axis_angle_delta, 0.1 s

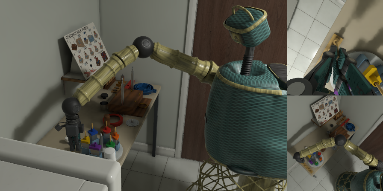R 850 164 132, 0 4 -100, 8 -100 -4, 5. Camera 426 1236 1005, 7 -88 -46, -100 -9 2

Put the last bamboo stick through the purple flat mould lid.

position: 0.0 0.0 0.4; rotation: 0.32 -0.94 -0.13 0.1; gripper: 0.0
